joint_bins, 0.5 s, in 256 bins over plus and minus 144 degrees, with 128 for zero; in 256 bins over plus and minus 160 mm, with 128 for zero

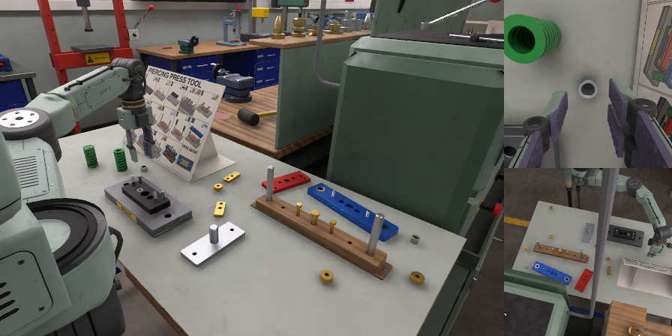R joints -83 102 89 56 -99 -98 117, 609 533 61, 0 0 -100, 100 -1 0, 38. Torso joints 610. Base. Camera 198 -308 485, 65 60 -47, 68 -73 2

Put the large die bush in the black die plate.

127 125 128 130 130 130 127 80 128 128 128 128
